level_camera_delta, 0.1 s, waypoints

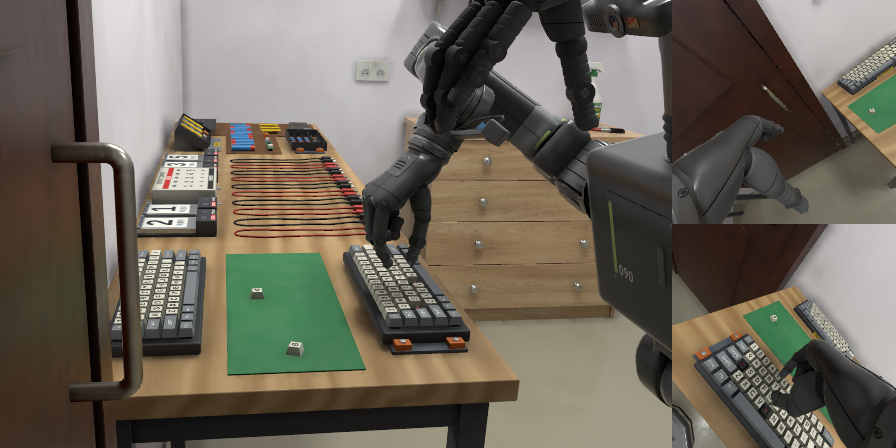R 97 307 889, 8 100 4, -89 9 -45, 11, tips 15 28 124, 15 65 126, 6 44 74, -10 40 66, -21 39 59. L 133 67 523, 0 100 0, 99 0 16, 96, tips 15 12 123, 21 -106 124, 4 -106 125, -13 -107 122, -28 -104 102. Base. Camera 387, 1 29 96, 100 -4 0

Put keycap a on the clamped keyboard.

R467500505498475502501t500500500i500500500m500500499r500501499l499500500 L500500500500500500500 B500500500
